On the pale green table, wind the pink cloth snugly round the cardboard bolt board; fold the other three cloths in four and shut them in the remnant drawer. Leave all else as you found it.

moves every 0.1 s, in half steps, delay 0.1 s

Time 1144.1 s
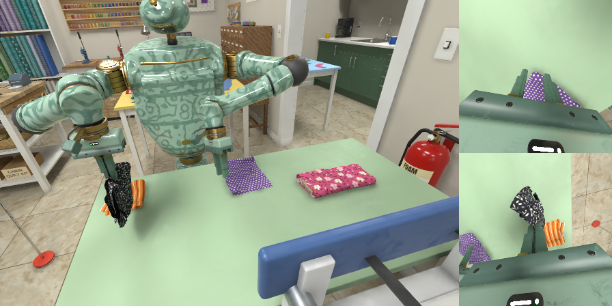C531 R423587369500600500403500476003e361554401 L492615402510594468452533581032e553539437

R501494504 L478508464490530488500
R501494504 L479508468491530489500
R503494503 L488504482495518494500
L496500495499506498500
hold
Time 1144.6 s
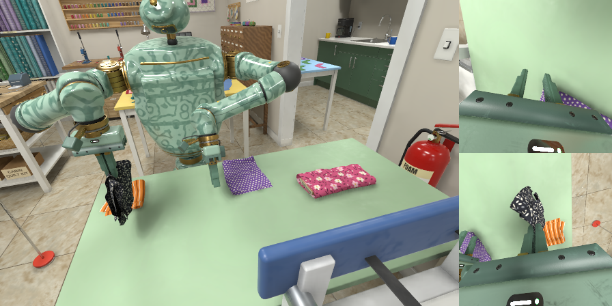C531 R423585370500600500403500476003e361553401 L487617393510591459478542588032e547542433

hold
hold
hold
B495499500
B486496500
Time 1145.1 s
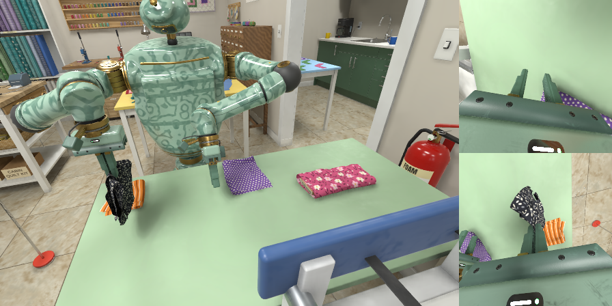C531 R423585370500600500403500476003e361553401 L487617393510591459478542588032e547542433

R498498504499500498500 B476493500
B467490500
B458487499
R498498504 B450485499
B445484499
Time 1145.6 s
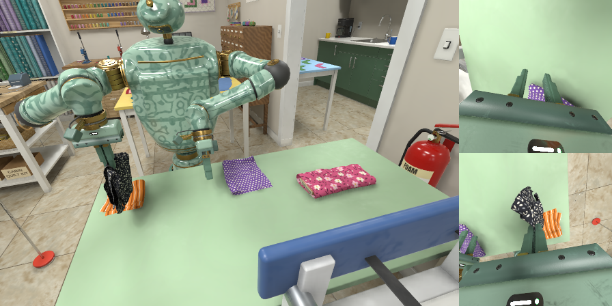C531 R415586383500600500403500476003e353553414 L479617406510591459478542588032e539542446

B441483499
B438482499
B437482499
B439482499
B441482500
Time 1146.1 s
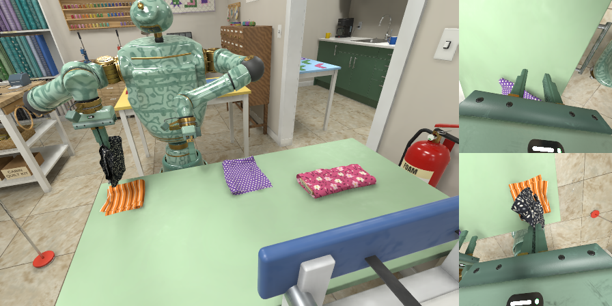C531 R398585413500600500403500476003e336553444 L461617436510591459479542588032e522542476

B446484500
B453487499
B460489499
B468491500
B478493500
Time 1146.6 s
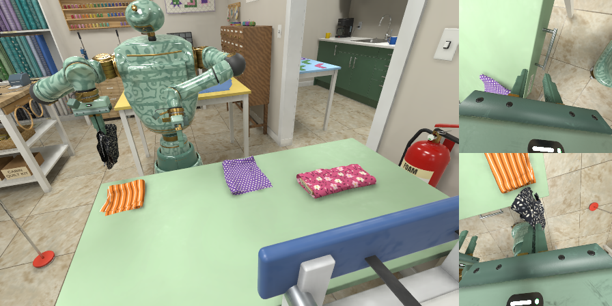C531 R383585439500600500403500477003e321553470 L446617462510591459479542588032e507542501

B489496499
hold
hold
hold
hold
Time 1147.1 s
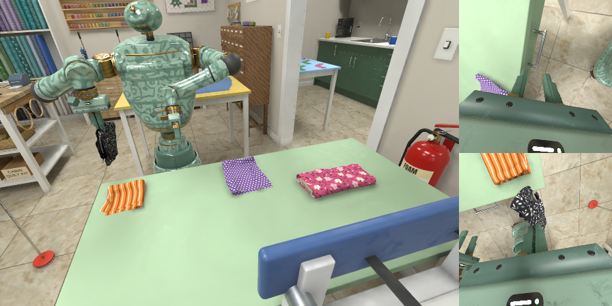C531 R379586444500600500403500477003e318553476 L443617467510591459479542588032e504542506

hold
hold
hold
hold
hold
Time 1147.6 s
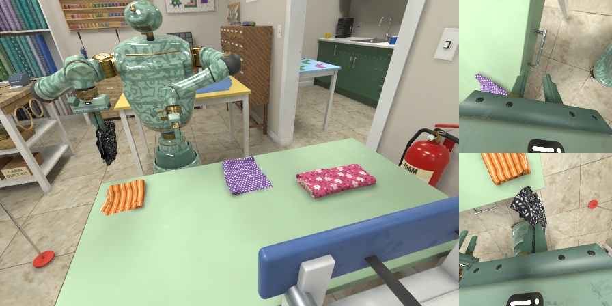C531 R379586444500600500403500477003e318553476 L443617467510591459479542588032e504542506

hold
hold
hold
hold
hold
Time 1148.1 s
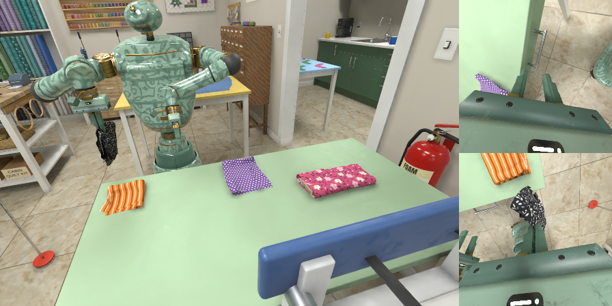C531 R379585444500600500403500477003e318553476 L443617467510591459479542588032e504542506

hold
L498534491500500500497
L495568481
L494578477
L496572477
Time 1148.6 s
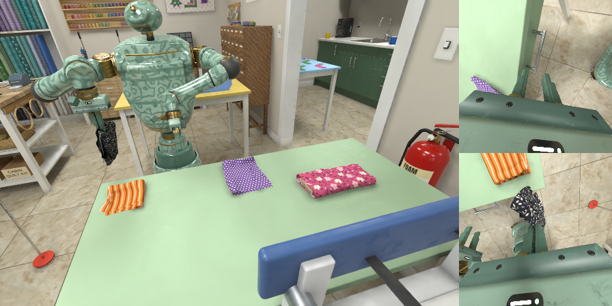C531 R379585444500600500403500477003e318553476 L442624465510591459479542588029e502548506

L501566479
L502562480
L503558479
L505552478
L506546479
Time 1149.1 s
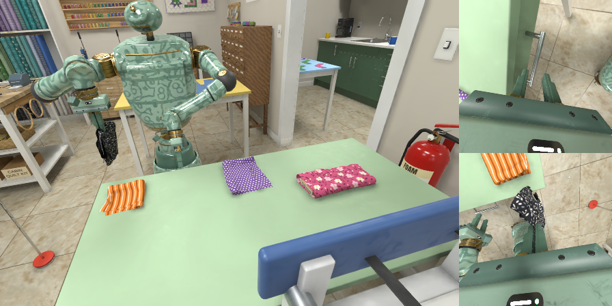C531 R379585444500600500403500477003e318553476 L443643458510591459479542588029e498561505

L506542482
L504536483
L503530487
L502526490
L502520490500498500500
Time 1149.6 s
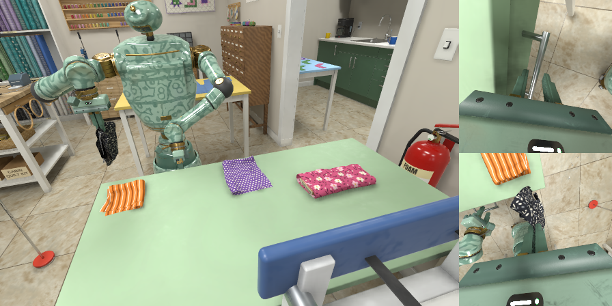C531 R379585444500600500403500477003e318553476 L444654453510591459479542588029e494568506

L501510494
L500502500
hold
hold
L500498500498500501471
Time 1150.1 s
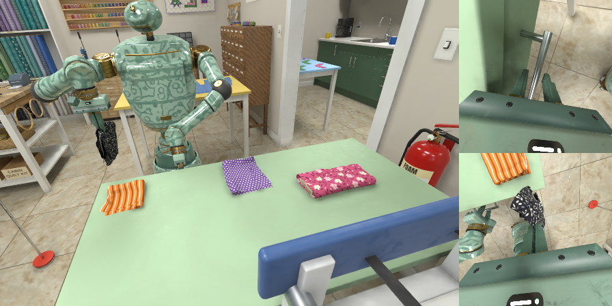C531 R379585444500600500403500477003e318553476 L444657452510591459478542588029e492570506

hold
hold
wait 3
L497500505
L498500510e497494497
L494500518e500494497
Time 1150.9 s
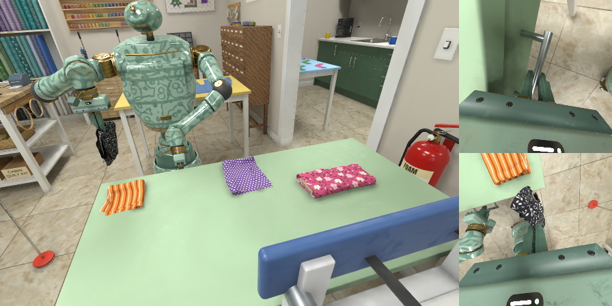C531 R379585444500600500403500477003e318553476 L444657452510591459478542588011e493570507

L493500526
L491500530502500499500
L491500533503500500500
L489500543506500501500
L487500550
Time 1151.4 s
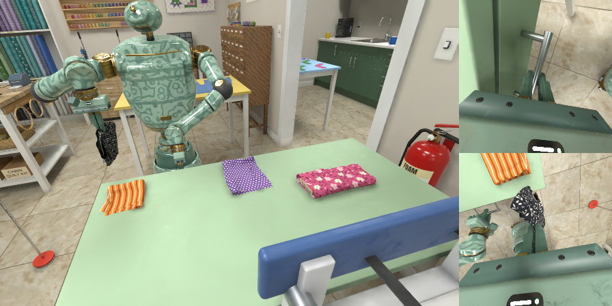C531 R379586444500600500403500477003e318553476 L443657456510590458478543588011e494569507

L487500553507502502500
L486500556510502502500
L484500560511500501500
L483500564513500503500
L484502568513502503500
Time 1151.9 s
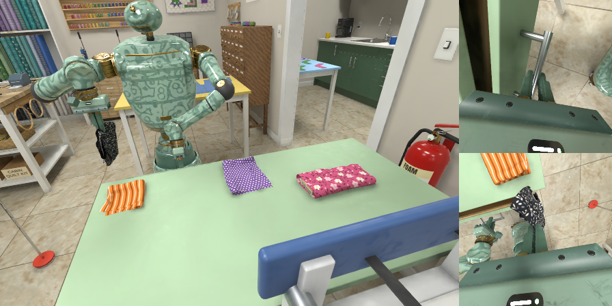C531 R379586444500600500403500477003e318553476 L440657469509592463478538590011e496570508

L482502569513502503500
L482502575513500503500e501502502
L482502572513500503500e498502501
L487502550e498504501
L495502525
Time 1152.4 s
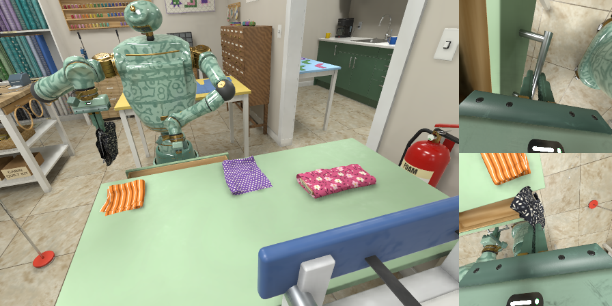C531 R379586444500600500403500477003e318553476 L436657485507595471477530593011e496571508

hold
L498502510
hold
L497502513
L493502526507500502500
L490502542511500504500
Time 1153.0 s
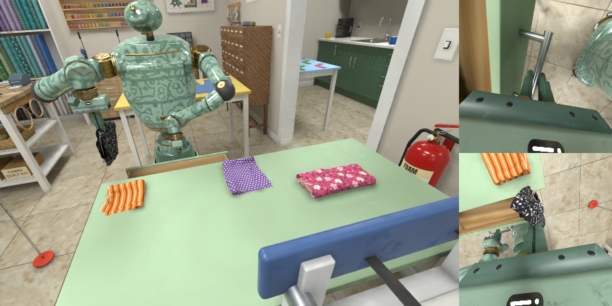C531 R379586444500600500403500477003e318553476 L435657488507596472477529593011e496571509

L487502550513502503500
L488502551513500503500
L488504551513500503500
L488504551513500503500
L488504551513502503500
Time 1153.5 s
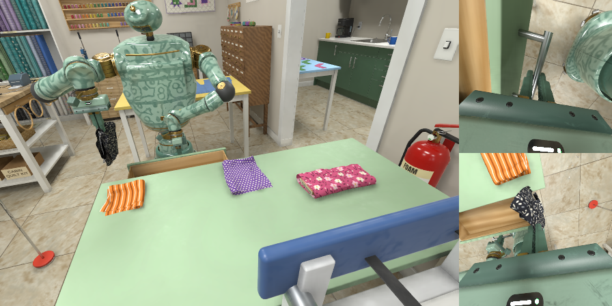C531 R379586444500600500403500477003e318553476 L433657498505598480476521595011e496572509

L488504549513502503500
L492504535510500502500
hold
hold
hold
L495504522507500502500
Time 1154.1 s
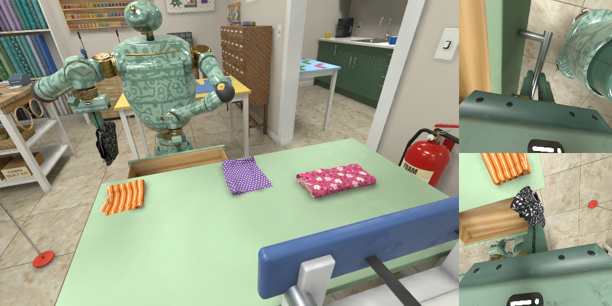C531 R379586444500600500403500477003e318553476 L431657504504599485476516596011e496574509

L493504532510500502500
L491504536510500502500
L492504538511500504500
L492504538513500503500
L491504536511500501500
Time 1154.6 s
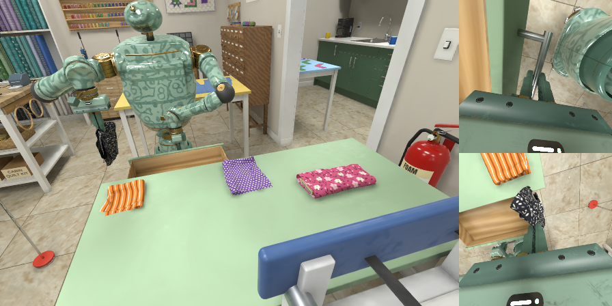C531 R379586444500600500403500477003e318553476 L430657510502600490476510597011e496574510

L491504536510500502500
L492504538511502504500
L492504538513500503500
L492504535511500501500
L495504525
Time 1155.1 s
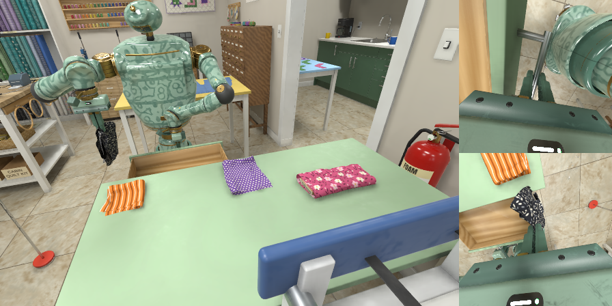C531 R379586444500600500403500477003e318553476 L428657517501600497476503597011e495576510

hold
hold
L497504518506500501500
L495504525507500502500
L493504526508500504500
L495504525
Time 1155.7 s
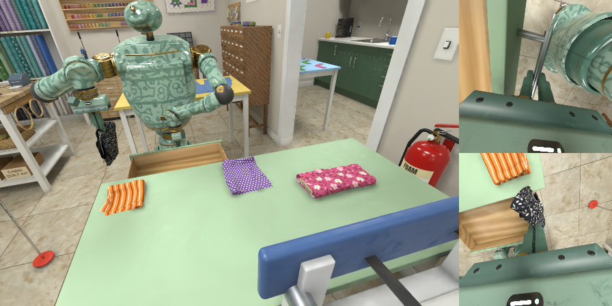C531 R379586444500600500403500477003e318553476 L427657520500600500476500597011e495576510

L495504519506500501500
hold
hold
L499504508503500500518
L499502508
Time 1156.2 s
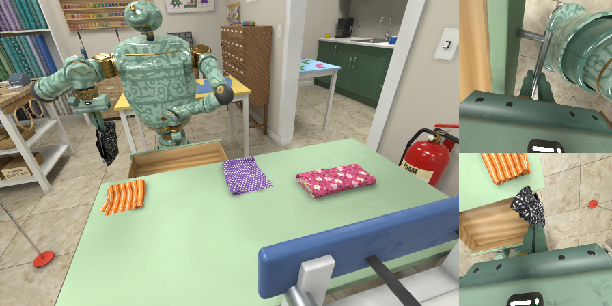C531 R379586444500600500403500477003e318553476 L427657522500600502476498597011e494577510

L500500500
hold
L500498497
hold
hold
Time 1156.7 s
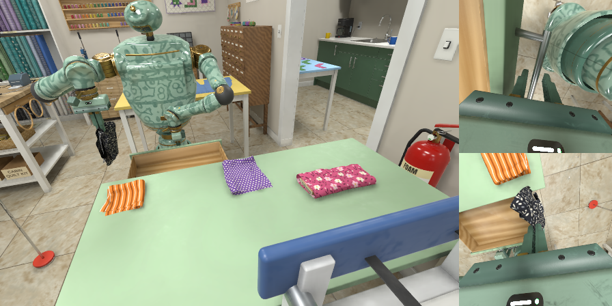C531 R379585444500600500403500477003e318553476 L427657522499600503476497597029e495577510

hold
R501498504 L500482500497500500500
R502498506 L502464499494500499500
R502498509 L502454496
R503500510500498500500 L504448492496500498500
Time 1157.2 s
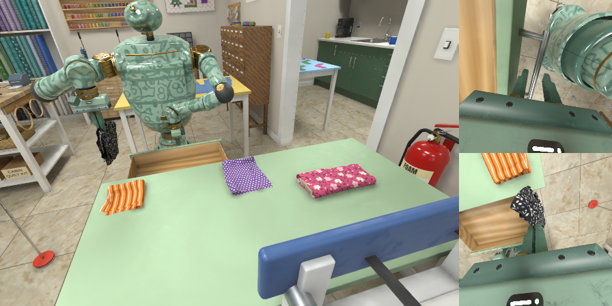C531 R380585445500600500403500477003e317553476 L427652522500600500476499597029e495574509

R503502513 L510440490496498498500
R501504517 L514434489496496498500
R501504520 L518438485497492500500
R502506522 L523448481497486500500
R504508523 L532458476497476500500
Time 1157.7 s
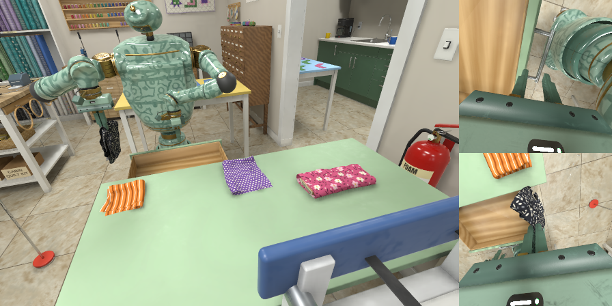C531 R380586449500600500403500476003e316553476 L431635518500600497471503596029e498561506

R504508523 L538464471498468501500
R505508525 L545468463498464501500
R505510525 L551472458500464500500
R505510525 L556474451498464501500
R505510527 L559476449498464501500
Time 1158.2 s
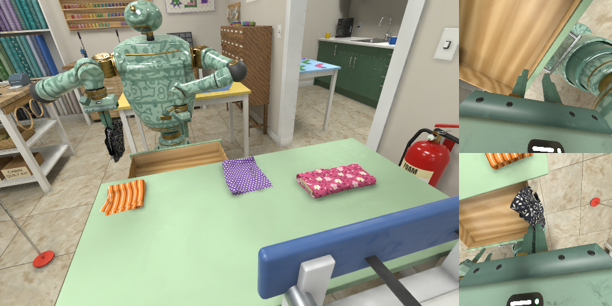C531 R381589455500600500403500476003e315554477 L443626508501600496443504582029e510551511

R505512527 L559478449498464501500
R505512527e500514503 L556480446498464501500
R505512525 L553482445498464501500
R505512525 L550484448500464500500
R503512526 L546484449500464500500
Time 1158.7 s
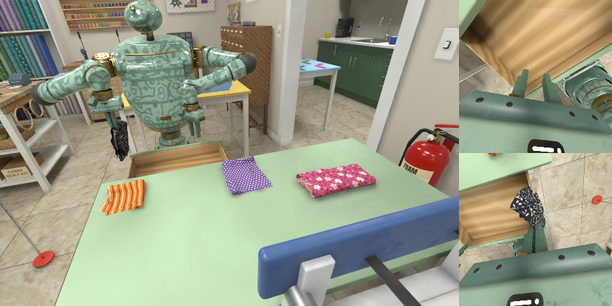C531 R383593462500600500403500476003e314557478 L459621493501600495418503557029e522545521

R502514527 L546484446498462501500
R502514524 L543486446498464501500
R502514524 L545486445498464501500
R502516524 L544486443498464501500
R503516526 L542488442498464501500
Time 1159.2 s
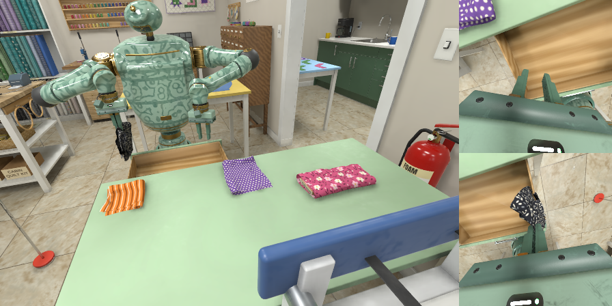C531 R383597469500600500403500476003e313559479 L471617478501600495403502525029e525541524

R502516527 L541490440498464501500
R500518526 L541490440498464501500
R500518526 L540492438498464501500
R501516523e501518504 L535494442498468501500
R500510513 L522496464498480501500
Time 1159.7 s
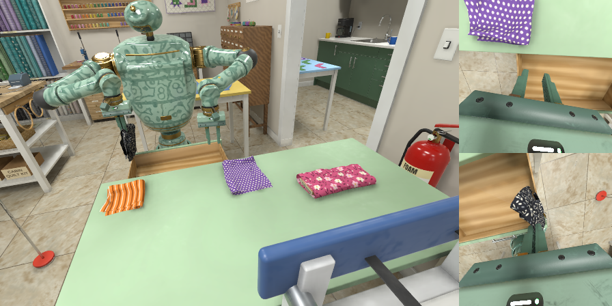C531 R384602476500600500403500476003e312561480 L483615461501600495400501490029e523541521

hold
R500498503
hold
hold
hold
hold
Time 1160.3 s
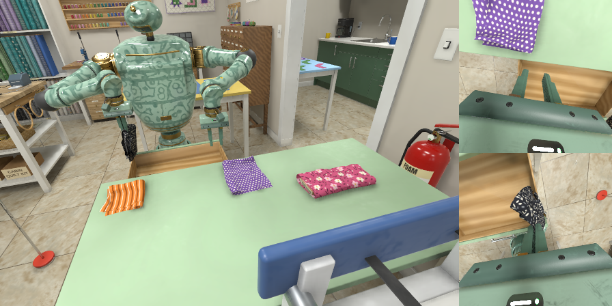C531 R384603477500600500403500476003e312563480 L484614458501600495401500485029e522541520

B501500500
B504501500
B509502501
B513503502
B516504502
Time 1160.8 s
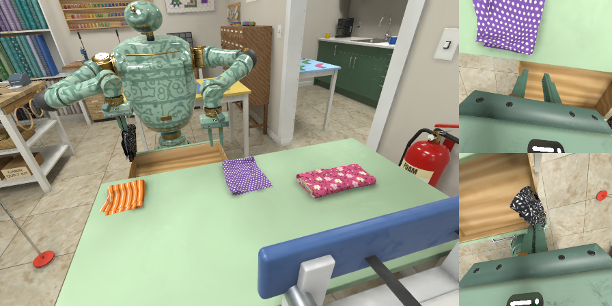C531 R384603476500600500403500476003e313563478 L485614456501600495401500485029e523541518

B519504502
B521505502
B522505502
B521505502
B520504502
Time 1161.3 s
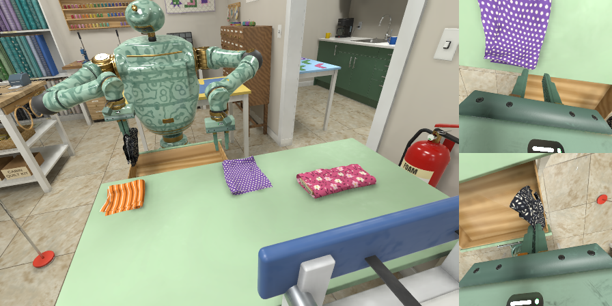C531 R390603465500600500403500475003e319563468 L491614447501600495401500484029e528541509

B518504502
B515504502
B511503502
B507501501
hold
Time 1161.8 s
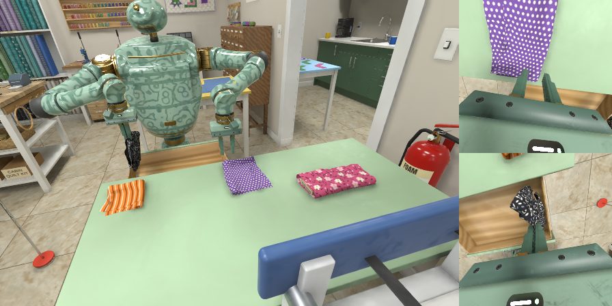C531 R396603457500600500403500474003e324563459 L497615439501600495401500483029e533541502

hold
hold
hold
hold
hold
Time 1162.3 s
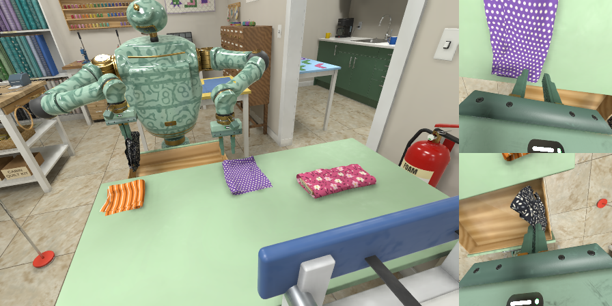C531 R396603456500600500403500474003e324563458 L497614439501600495401500483029e533541501

hold
hold
hold
hold
hold
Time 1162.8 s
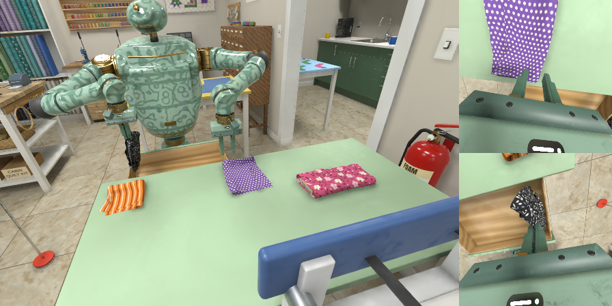C531 R395603456500600500403500474003e324563458 L497614439501600495401500483029e533541501

hold
hold
hold
hold
hold
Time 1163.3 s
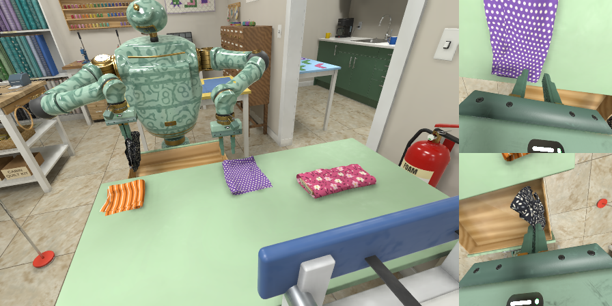C531 R395603456500600500403500474003e324563458 L497614439501600495401500483029e533541501

hold
hold
R498530501
R496560501500502500500
R496568501
R497562500e498550523
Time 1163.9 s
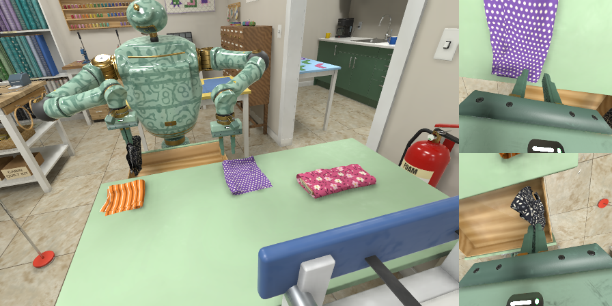C531 R395610456500600500403500475003e324568460 L497614439501600495401500483029e533541501

R500556500498502501500e502546522
R501552502498502504500
R508546501498500504500
R517542502498500507500
R523538502498500510500
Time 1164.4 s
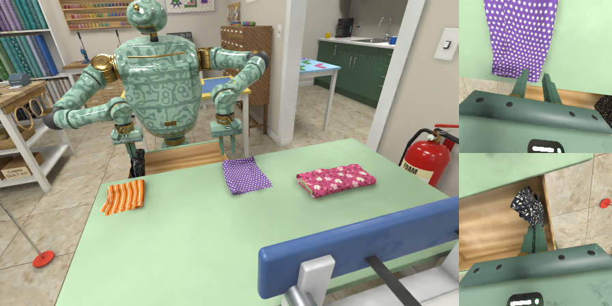C531 R396625456498600500403498476003e325579465 L497614439501600495401500483029e533541501

R525534502496500508500
R528530500496500508500
R531528500496500511500
R534526500497500513500
R534526500496500511500e556518495
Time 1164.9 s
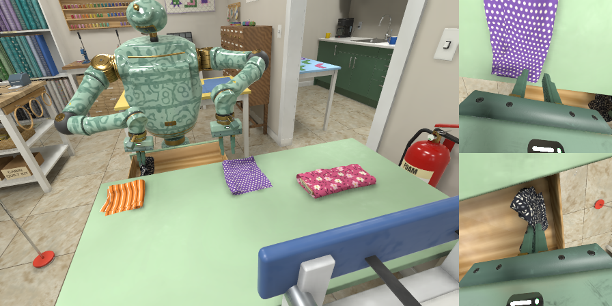C531 R403635456488599497404488476003e337584463 L496614439501600495401500483029e533541501

R534528500496500511500
R533530499498500510500
R534528498498500510500
R533528499496500511500
R531528500496500511500
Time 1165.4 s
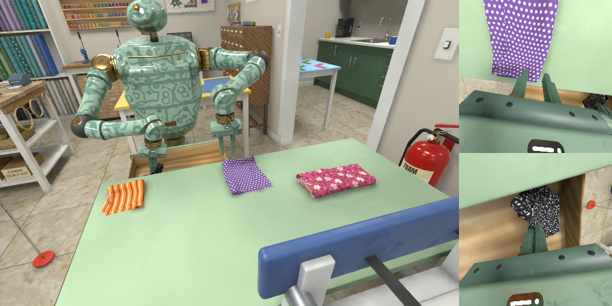C531 R413643456478597495405477477003e352588462 L497614439501600495401500483029e533541501

R527528501498500510500
R524528501498498510500
R524528501496498508500
R523526502496500508500
R518524503496500508500
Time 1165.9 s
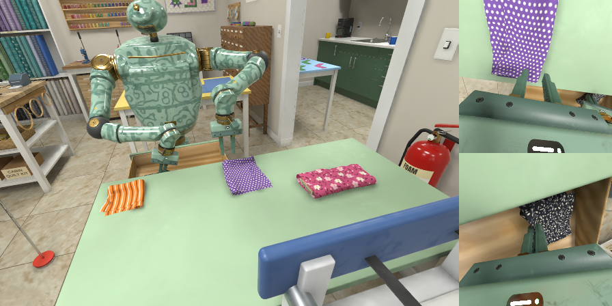C531 R421651456468594492409467477003e366591464 L497614439501600495401500483029e533541501

R510514502
R503504500498500501500
R500498500500500500500
R500498500
hold
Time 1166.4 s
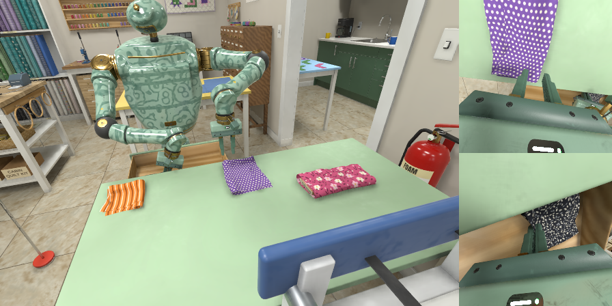C531 R423655456464593491410463478003e371592466 L497614439501600495401500483029e533541501

hold
R498500501500500503500
R498502501497500513500
R501502502494500521500
R503500500495500525500
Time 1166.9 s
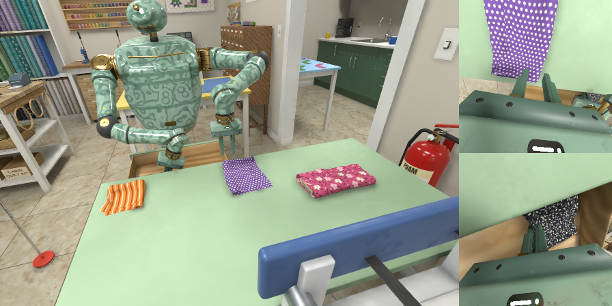C531 R423655456458590490413457478003e374591466 L497614439501600495401500483029e533541501

R501500502493500526500
R501502502493500526500
R500500500494500524500e553486513
R500498500496500514500
hold
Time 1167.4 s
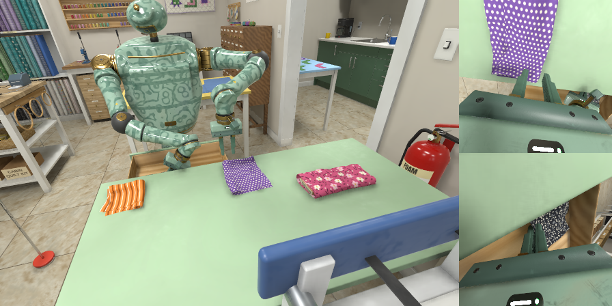C531 R423656456438577485425436482003e389588469 L497614439501600495401500483029e533541501

R498500501
R498500501500500500500
R501500502500500500523
R501496502
hold
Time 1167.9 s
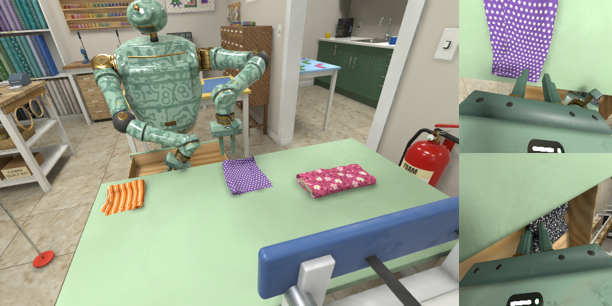C531 R424656456438577485425436482026e390588470 L497614439501600495401500483029e533541501

R500494500
R501494502
hold
hold
hold
hold
